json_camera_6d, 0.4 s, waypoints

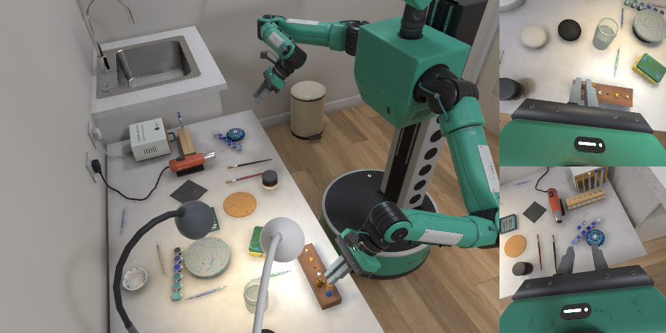R 29 -270 1387, -64 63 44, -15 -66 73, 34. L 207 279 899, -56 73 40, -30 -62 72, 8. Base. Camera 1697, -8 -74 -67
{"right": {"position": [0.029, -0.270, 1.387], "rotation": [-0.755, -0.402, -0.518, -0.149, -0.664, 0.733], "gripper": 0.034}, "left": {"position": [0.207, 0.279, 0.899], "rotation": [-0.776, -0.283, -0.564, -0.299, -0.622, 0.724], "gripper": 0.008}, "base": [0.000, 0.000, 0.000]}

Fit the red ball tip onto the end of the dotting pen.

{"right": {"position": [0.029, -0.270, 1.387], "rotation": [-0.755, -0.402, -0.518, -0.149, -0.664, 0.733], "gripper": 0.034}, "left": {"position": [0.209, 0.288, 0.909], "rotation": [-0.777, -0.281, -0.563, -0.299, -0.622, 0.724], "gripper": 0.000}, "base": [0.000, 0.000, 0.000]}
